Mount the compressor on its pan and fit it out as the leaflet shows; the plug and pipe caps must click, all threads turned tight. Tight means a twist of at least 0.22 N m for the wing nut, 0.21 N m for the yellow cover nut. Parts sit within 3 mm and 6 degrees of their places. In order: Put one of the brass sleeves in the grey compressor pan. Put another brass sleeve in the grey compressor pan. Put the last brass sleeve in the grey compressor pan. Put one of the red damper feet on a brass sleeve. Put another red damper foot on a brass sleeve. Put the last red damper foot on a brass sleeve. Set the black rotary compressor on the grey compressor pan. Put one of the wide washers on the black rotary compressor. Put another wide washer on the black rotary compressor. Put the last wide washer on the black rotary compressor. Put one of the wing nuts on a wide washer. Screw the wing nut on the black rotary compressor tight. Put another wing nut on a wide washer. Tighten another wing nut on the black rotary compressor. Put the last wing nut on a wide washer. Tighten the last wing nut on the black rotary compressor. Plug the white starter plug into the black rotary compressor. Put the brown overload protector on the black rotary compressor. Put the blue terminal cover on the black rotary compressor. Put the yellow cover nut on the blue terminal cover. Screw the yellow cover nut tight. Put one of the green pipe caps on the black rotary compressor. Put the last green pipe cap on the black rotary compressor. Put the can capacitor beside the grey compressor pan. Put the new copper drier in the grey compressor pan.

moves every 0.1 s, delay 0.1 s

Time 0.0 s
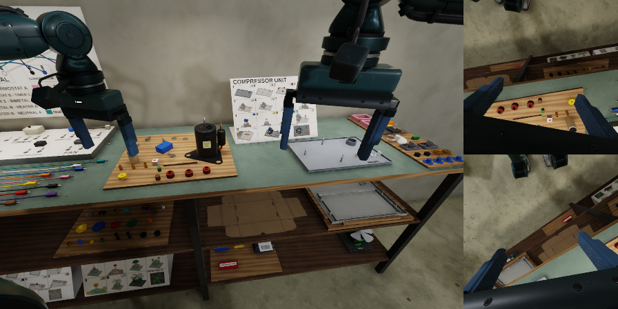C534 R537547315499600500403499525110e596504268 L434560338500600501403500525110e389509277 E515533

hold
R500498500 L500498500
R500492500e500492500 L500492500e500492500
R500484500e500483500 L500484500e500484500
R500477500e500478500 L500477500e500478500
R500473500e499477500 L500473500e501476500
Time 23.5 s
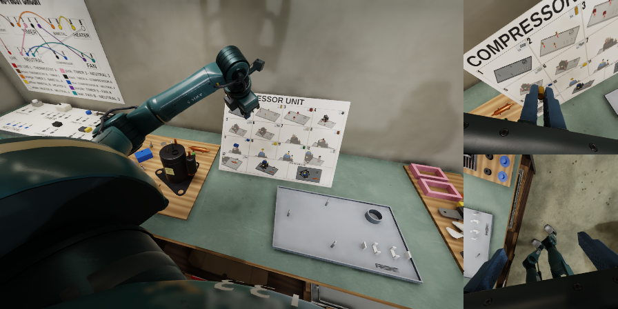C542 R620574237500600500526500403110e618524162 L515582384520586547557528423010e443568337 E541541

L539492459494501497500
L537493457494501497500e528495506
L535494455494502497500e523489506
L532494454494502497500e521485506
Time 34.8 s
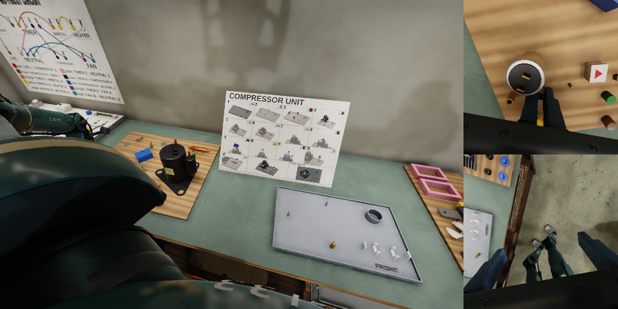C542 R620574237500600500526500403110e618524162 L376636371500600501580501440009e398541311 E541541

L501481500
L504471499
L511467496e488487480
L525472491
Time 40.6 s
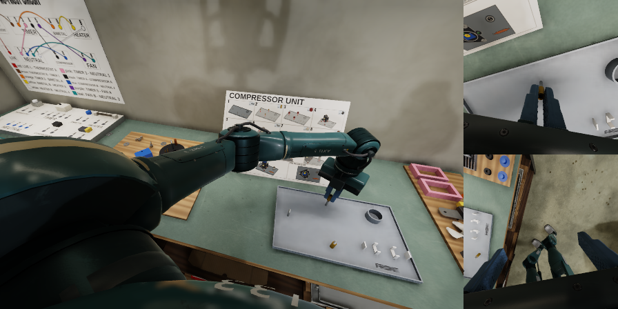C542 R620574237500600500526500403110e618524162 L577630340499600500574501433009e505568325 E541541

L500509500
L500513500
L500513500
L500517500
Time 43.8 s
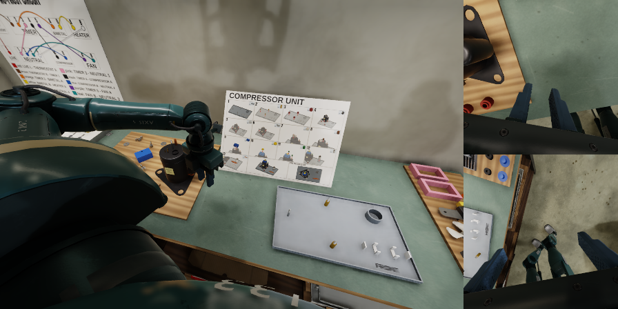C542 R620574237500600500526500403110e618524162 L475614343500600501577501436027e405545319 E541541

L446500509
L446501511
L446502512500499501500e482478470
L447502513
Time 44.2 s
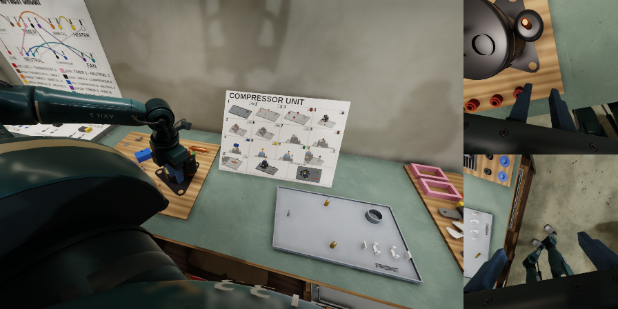C542 R620574237500600500526500403110e618524162 L452614347500600500578500437027e396533306 E541541

L448502514
L448503514500499500500
L448503515
L447504516
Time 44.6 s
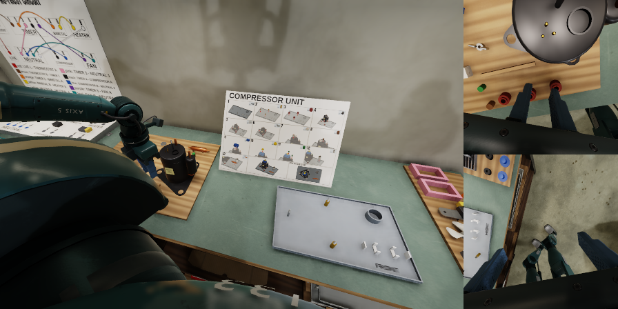C542 R620574237500600500526500403110e618524162 L430615353500600500579500438027e392527297 E541541

L448505517500499501500e496501492
L449505518
L449505518
L448505518500499500500
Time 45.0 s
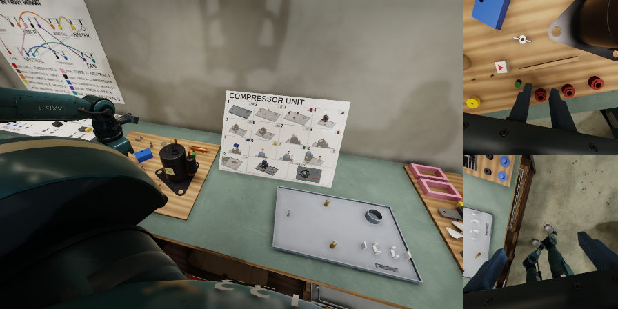C542 R620574237500600500526500403110e618524162 L408617359500600500579500439027e391527296 E541541

L448505519
L449505519
L449506518
L449506518501499501500
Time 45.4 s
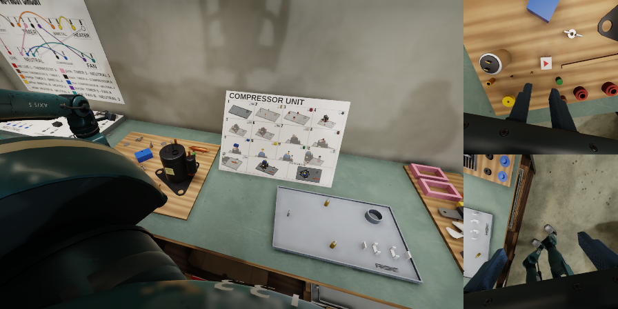C542 R620574237500600500526500403110e618524162 L386620367500600500580500440027e393532300 E541541

L451505517
L457507515500499500500
L465509513
L479513508500500501500
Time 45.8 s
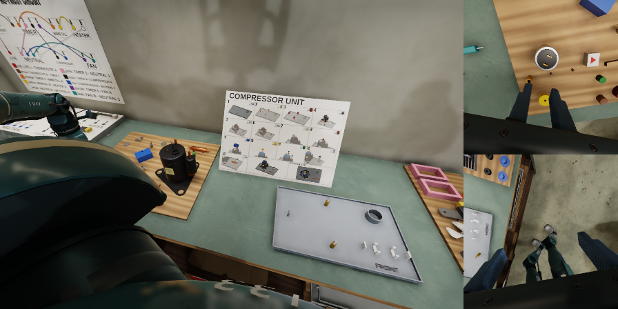C542 R620574237500600500526500403110e618524162 L367622373501600500580499441027e398540310 E541541

L491515503
L497510501
hold
L500501500
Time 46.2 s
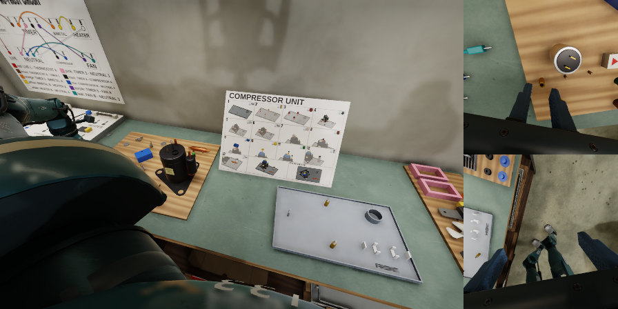C542 R620574237500600500526500403110e618524162 L365626374500600501580500440027e400543314 E541541

hold
L500501499
L501507499
L501514498
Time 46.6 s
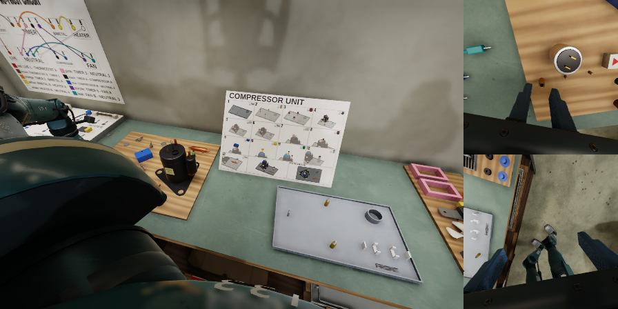C542 R620574237500600500526500403110e618524162 L365628373500600501580501441027e400543314 E541541

L501519499
L500518499
L501515500
L500511500
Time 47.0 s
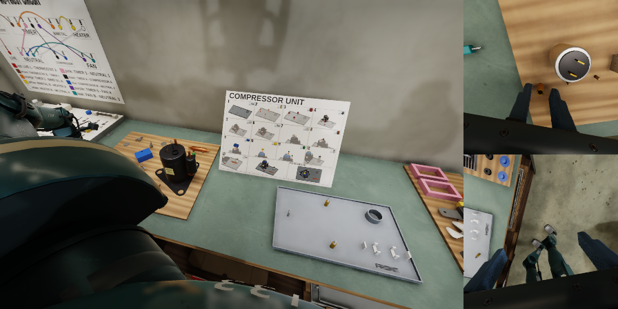C542 R620574237500600500526500403110e618524162 L365635373500600501580501440027e403547317 E541541

hold
hold
L500500500
L500500500500500500472
hold
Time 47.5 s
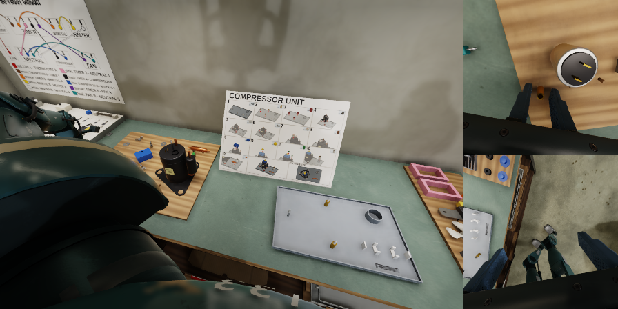C542 R620574237500600500526500403110e618524162 L365636373500600501580501440027e404548318 E541541

hold
hold
hold
hold
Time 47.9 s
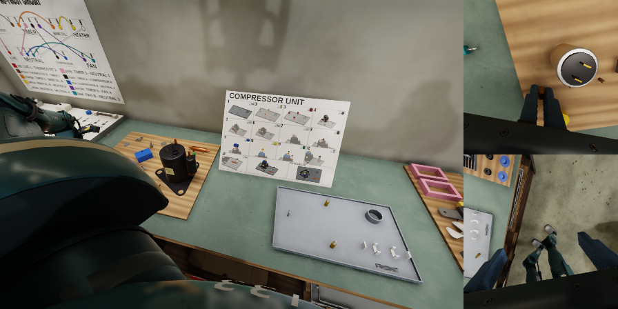C542 R620574237500600500526500403110e618524162 L365636373500600501580501440009e404548318 E541541

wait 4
L500501499
hold
hold
hold
L500492500
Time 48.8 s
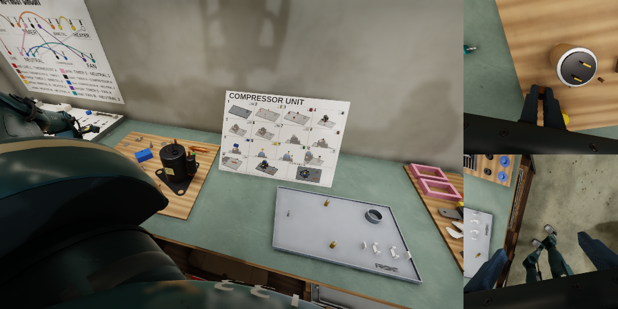C542 R620574237500600500526500403110e618524162 L365636373500600501580501440009e404548317 E541541

L501482500
L505470498
L511466495e479479472
L525471489
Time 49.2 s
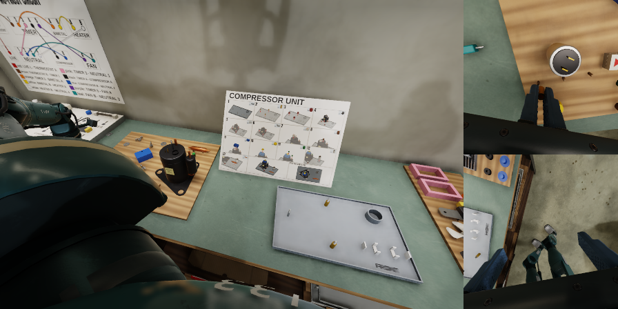C542 R620574237500600500526500403110e618524162 L368626372499600501580501441009e397540310 E541541

L538482483500501499500
L547488479
L550493476
L551495476500501500500e493485480
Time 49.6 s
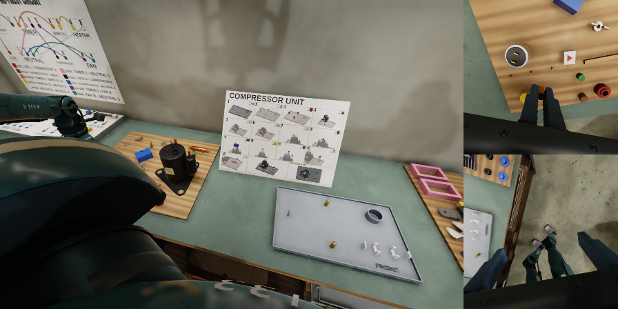C542 R620574237500600500526500403110e618524162 L386620364500600501580501440009e392531297 E541541

L551496476
L552495476499501499500
L551495475
L552495476499501499500
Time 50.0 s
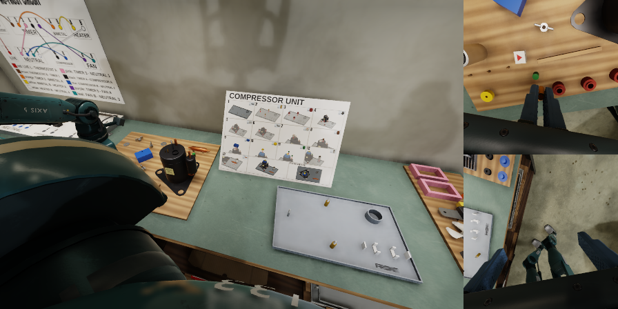C542 R620574237500600500526500403110e618524162 L407618355499600501579501439009e390525292 E541541

L551496477
L551496478e501499502
L552496479500501499500e502503506
L553496480e503506511
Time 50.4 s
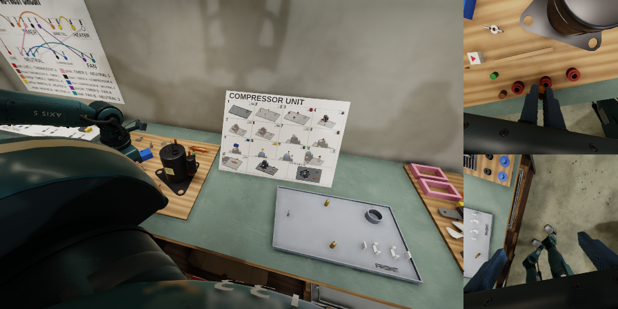C542 R620574237500600500526500403110e618524162 L426616347500600501579501438009e391524292 E541541

L553498481499501500500e505510519
L553498483499501500500e506515523
L553499484
L554500485500501500500
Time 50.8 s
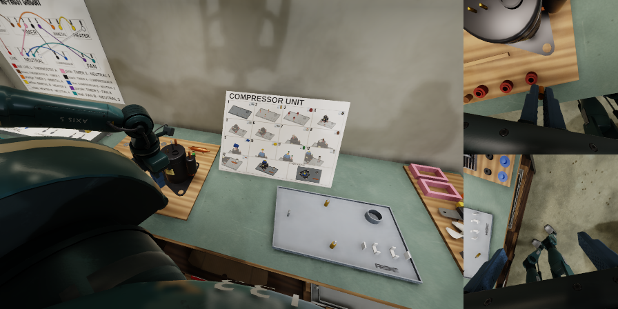C542 R620574237500600500526500403110e618524162 L452615339500600500577500437009e394530302 E541541

L554500487
L554501489500501499500
L555502490
L555503491
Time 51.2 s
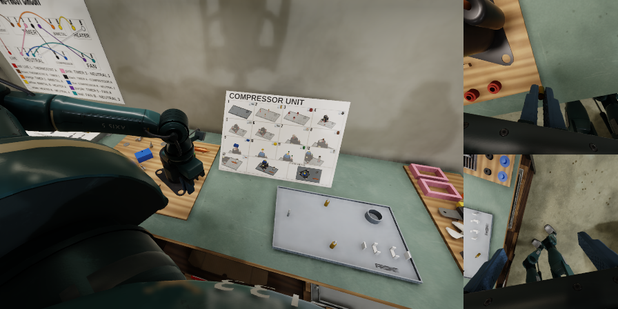C542 R620574237500600500526500403110e618524162 L475616334500600500577500436009e404543318 E541541

L555503492500501500500
L555503494
L556504495500501500500
L556505496
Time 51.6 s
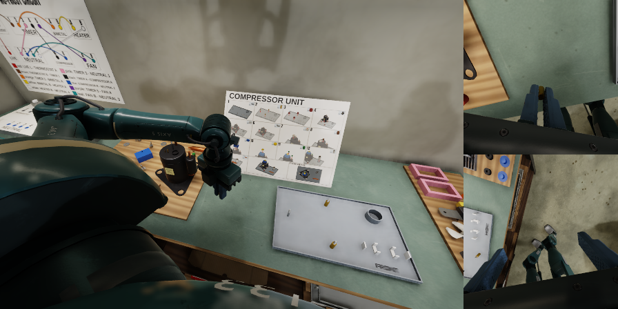C542 R620574237500600500526500403110e618524162 L498617332499600500576500435009e424559332 E541541

L555506496500501499500e556522518
L555506496
L555505496500501500500
L555505496500501500500
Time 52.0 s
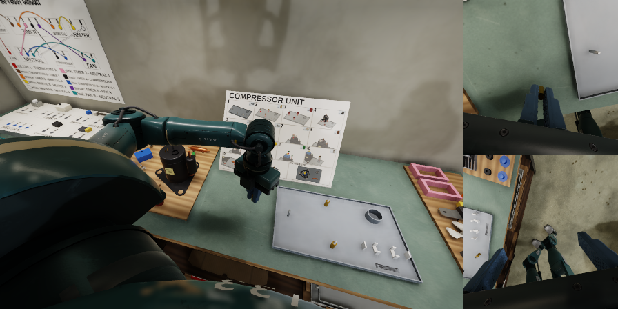C542 R620574237500600500526500403110e618524162 L521620330499600499575500434009e448567338 E541541

L554505496
L548506497501501499500
L539508497
L524512498500501499500
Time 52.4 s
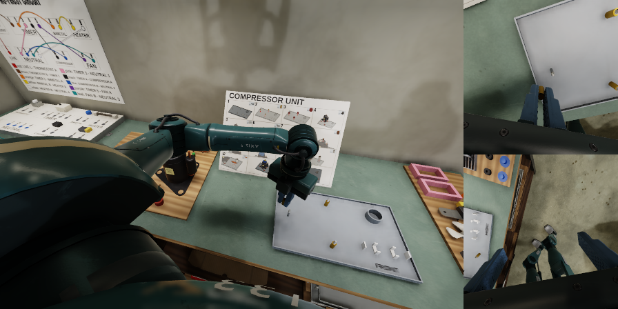C542 R620574237500600500526500403110e618524162 L541622329499600500574500433009e468571338 E541541

L510516500
L502512500
L500505500
hold
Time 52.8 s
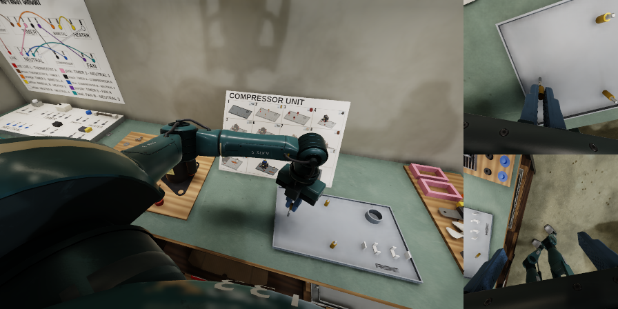C542 R620574237500600500526500403110e618524162 L544627329500600500574500432009e470573337 E541541

hold
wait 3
L500499501
hold
hold
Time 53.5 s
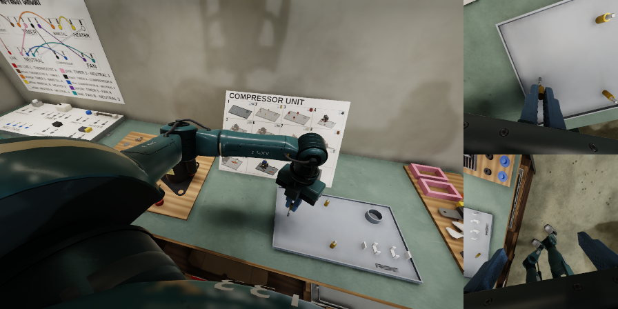C542 R620574237500600500526500403110e618524162 L544627329500600500574500433009e470573337 E541541

hold
L500503501
L499506501
L499507501
L500505500
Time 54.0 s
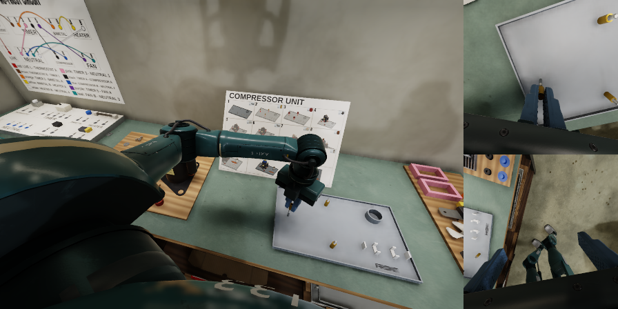C542 R620574237500600500526500403110e618524162 L544628330500600500574500433009e470574337 E541541

L500504500
L500504500
L500503500
hold
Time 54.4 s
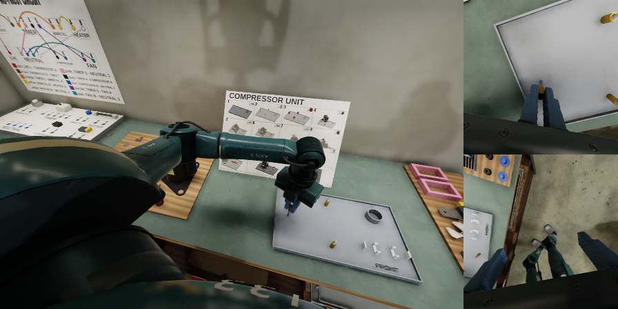C542 R620574237500600500526500403110e618524162 L544630330500600500574500433009e470574336 E541541

hold
hold
L500505500
L500510500
L500513500
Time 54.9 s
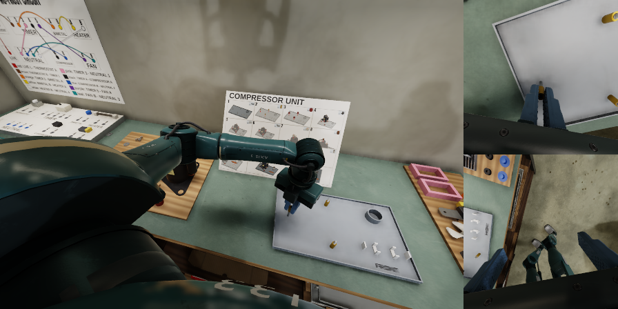C542 R620574237500600500526500403110e618524162 L544632330500600500574500433009e470575336 E541541

L500512500
L500512500
L500510500500500500513
L500506500
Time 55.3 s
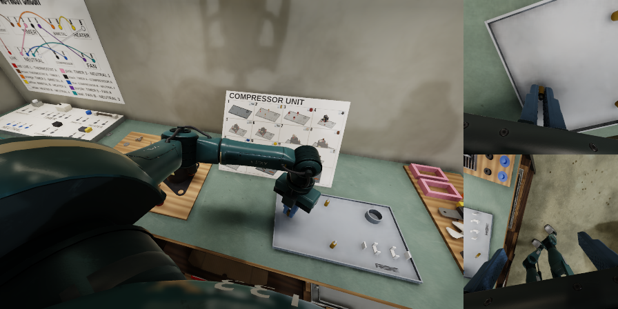C542 R620574237500600500526500403110e618524162 L544637330500600500574500433011e470577335 E541541

hold
hold
L500498500
L500491500
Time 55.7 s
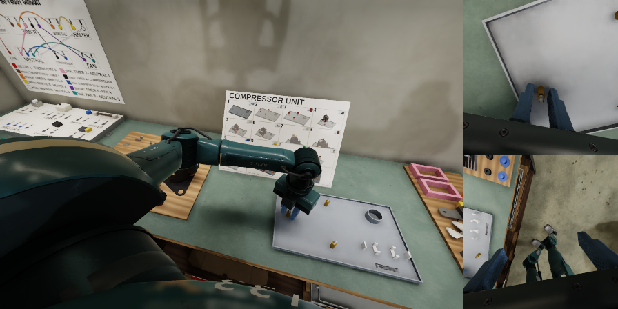C542 R620574237500600500526500403110e618524162 L544637330500600500574500432022e470577335 E541541

L499481500
L495471501
L487467502
L471472504500502501500
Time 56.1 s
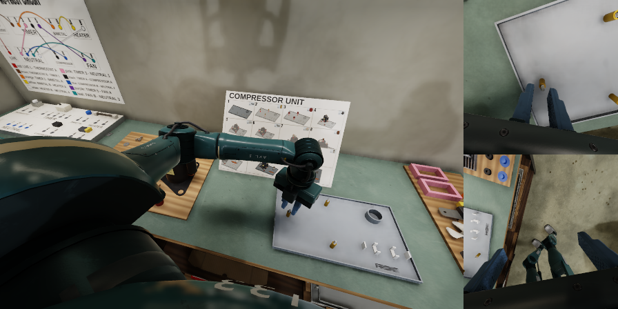C542 R620574237500600500526500403110e618524162 L542628330500600500574500433022e469574336 E541541

L455482505500503501522
L446489507500504500500
L444493507500504500500
L444495506499504501500
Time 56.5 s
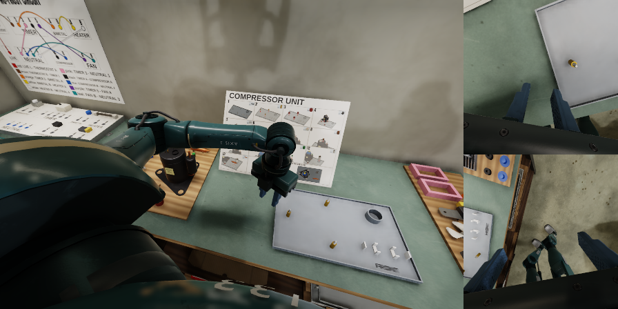C542 R620574237500600500526500403110e618524162 L521620332500600500570500429042e447567338 E541541

L445495506500504501500
L445496506500504501500
L445497507500504500500
L444499507500504500500
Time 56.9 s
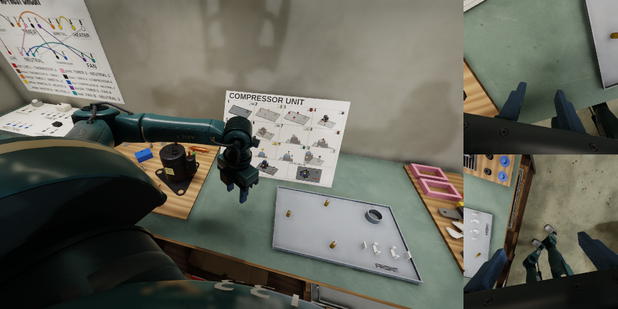C542 R620574237500600500526500403110e618524162 L498619334500600501566501425044e423558332 E541541

L444500506500504500500
L444502506500504501500
L445503507499503501500
L445504507499503500500
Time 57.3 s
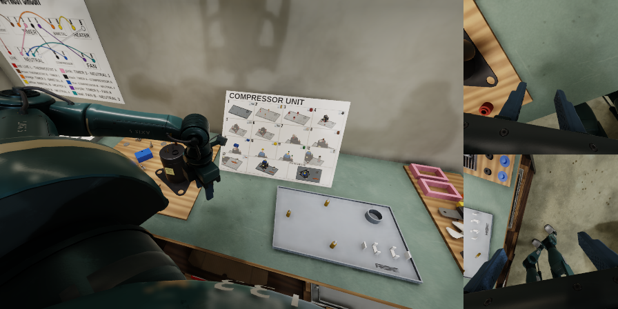C542 R620574237500600500526500403110e618524162 L477619336500600501562501422044e408548322 E541541

L445504507500504500500
L445504506500504500500e478469465
L447505506500504500500e483475468
L453506506500503500500
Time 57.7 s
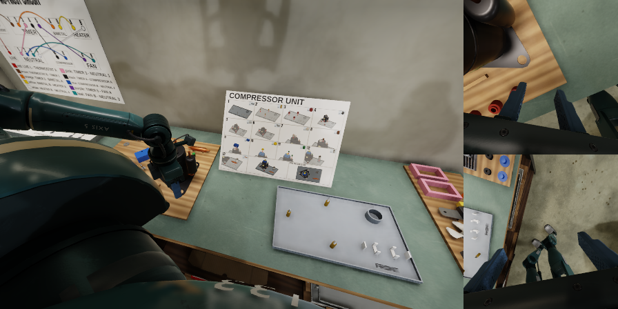C542 R620574237500600500526500403110e618524162 L454620339500600500558500418044e397533308 E541541

L461508505500502501500
L477513502
L490516500500501500500
L498512500
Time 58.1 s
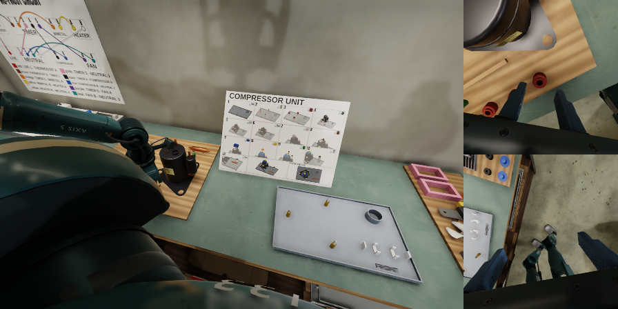C542 R620574237500600500526500403110e618524162 L440626340500600500555500417044e394527301 E541541

hold
hold
hold
hold
L500508500
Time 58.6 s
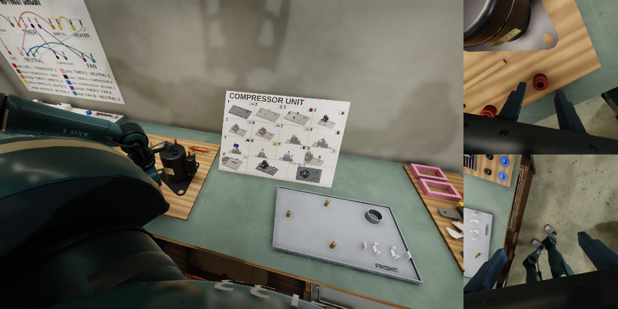C542 R620574237500600500526500403110e618524162 L440627340500600501555501417044e394528301 E541541

L500516500
L499520500
L499519500
L500516500
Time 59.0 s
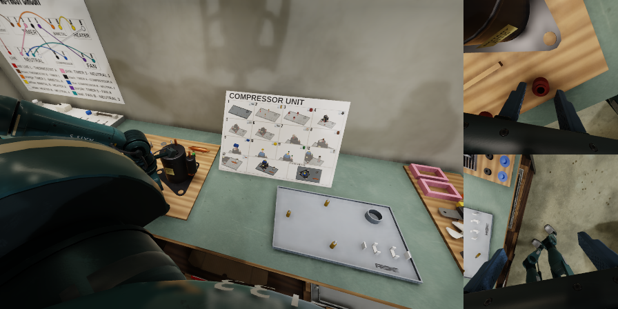C542 R620574237500600500526500403110e618524162 L440634340500600500555500417044e395531305 E541541

L500512500
hold
hold
L500500500
